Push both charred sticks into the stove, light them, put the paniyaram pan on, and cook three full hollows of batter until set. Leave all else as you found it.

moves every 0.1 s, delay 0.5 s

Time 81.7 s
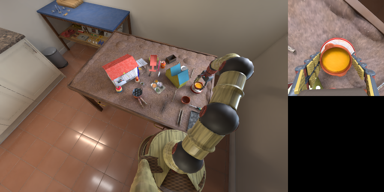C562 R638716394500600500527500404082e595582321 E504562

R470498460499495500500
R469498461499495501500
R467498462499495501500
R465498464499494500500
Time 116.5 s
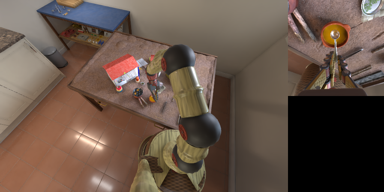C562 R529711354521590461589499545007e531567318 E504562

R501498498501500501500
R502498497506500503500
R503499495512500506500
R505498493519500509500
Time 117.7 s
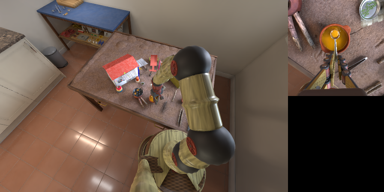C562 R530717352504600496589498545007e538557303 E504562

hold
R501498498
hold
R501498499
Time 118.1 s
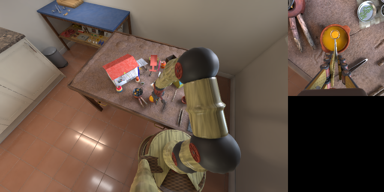C562 R530717351502600501589498545007e539556301 E504562

hold
hold
hold
hold
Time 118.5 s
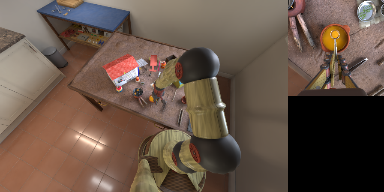C562 R530717351502600501589498545007e539556301 E504562

hold
hold
hold
R501494499
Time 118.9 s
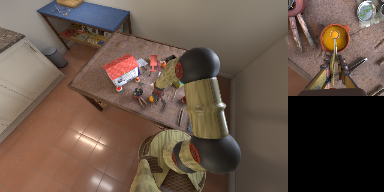C562 R530717351502600501589498545007e539556301 E504562

R501489499
R501481499
R500474499
R496468500
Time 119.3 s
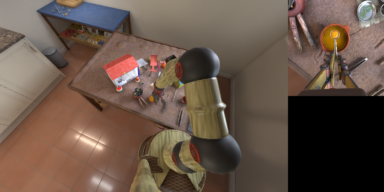C562 R530717351502600501589498545007e539556301 E504562

R491467500
R479476501
R469487502499500501500
R463496502
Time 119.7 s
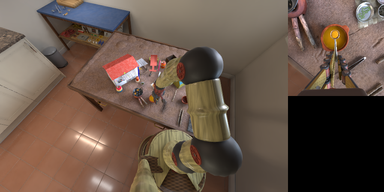C562 R530712351502600501589498545007e540552296 E504562

R463499503
R465499502
R468499501
R475501501500500501500
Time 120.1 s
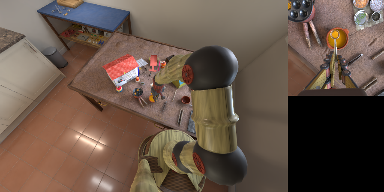C562 R524701352502600501589498545007e537547292 E504562

R483505500
R492508500498500500500
R497509500495500498500
R500505501490500496500
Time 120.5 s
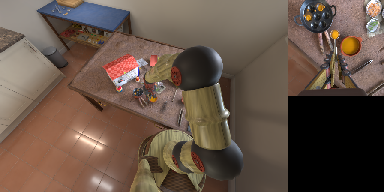C562 R509701353502600500589498545007e531549293 E504562

R499498503486500493500
R499494504483500492500
R498493504483500492500
R498492504483500492500
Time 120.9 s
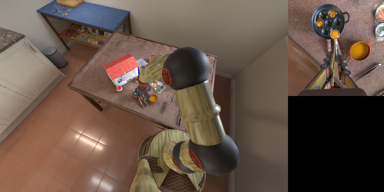C562 R502704354502600498589499545007e527552297 E504562

R498490505483500491500
R498490505483500491500
R498490506483499492500
R498491506483499492500
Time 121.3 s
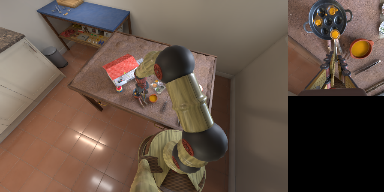C562 R502703355512597477589500545007e522559308 E504562

R498491505484500492500
R499493503487500494500
R500494502491500496500
R501496500495500498500
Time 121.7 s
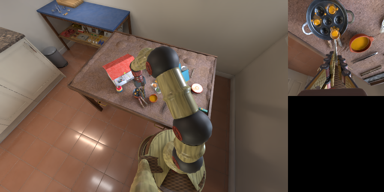C562 R500700357523586455589500545007e516570319 E504562

hold
hold
hold
R501498499
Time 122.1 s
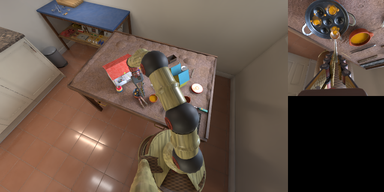C562 R500697359530573439589501545007e512581327 E504562

hold
hold
hold
R501499499
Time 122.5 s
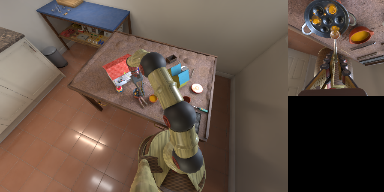C562 R499697360531571436589501545007e512582328 E504562

hold
hold
hold
hold
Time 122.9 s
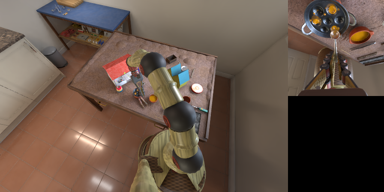C562 R499697360531571436589501545007e512582328 E504562

hold
hold
hold
hold
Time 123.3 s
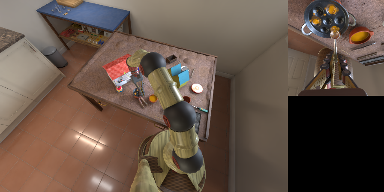C562 R499697360531571436589501545007e512582328 E504562

R502491497504500501500
R505483494509500503500
R515478491513499506500
R529480488513497508500
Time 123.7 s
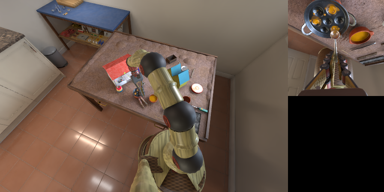C562 R499697360531571437589501545007e512582328 E504562

R547490488510495508500
R561500490507494507500
R567506490505493506500
R568506490505492505500
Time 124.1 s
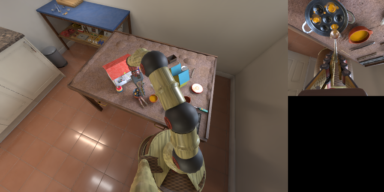C562 R501693358530576443589500545007e516571320 E504562

R567506488505492505500
R567506488505492505500
R568506488506492505500
R569506489506492505500
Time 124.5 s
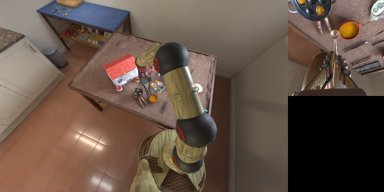C562 R521691354523586455586503551007e530558312 E504562

R569506490505491505500
R569505492505491505500
R568505497506491505500
R568504504506492505500
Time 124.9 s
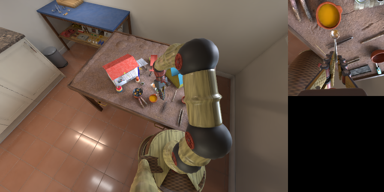C562 R548694350520591464579506561007e545552304 E504562

R568504512506491505500
R567503520506491504500
R564502528507491504500
R560501535507491504500
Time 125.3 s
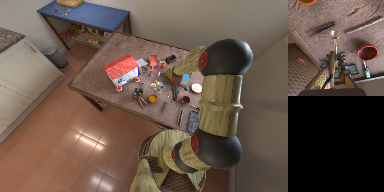C562 R576698346515595474571508570007e559549299 E504562

R557499540507491503500
R554499544507492503500
R552500546507492503500
R550505545507492503500
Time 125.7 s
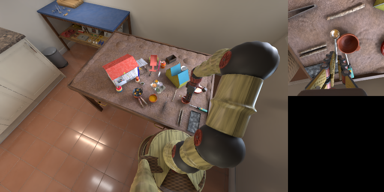C562 R603700352509598483561508579007e573552301 E504562

R541520537507493502500
R529534527505495502500
R515534514
R505524506502499499500
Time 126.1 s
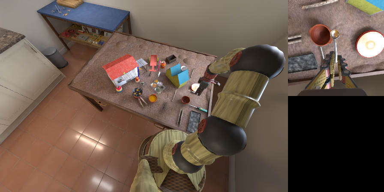C562 R626700368505600493551504586007e587561307 E504562

R499511501
hold
hold
hold
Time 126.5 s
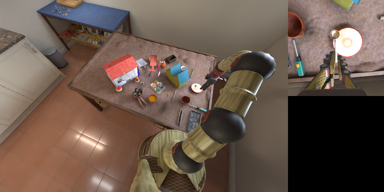C562 R642710381500600500543500590007e597574315 E504562

hold
hold
R498498499
R497498500
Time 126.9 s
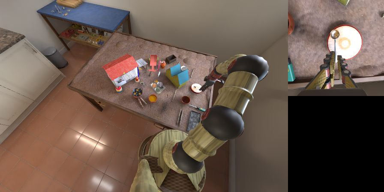C562 R643715382502600501542498591007e597576316 E504562

R497498500
hold
hold
hold
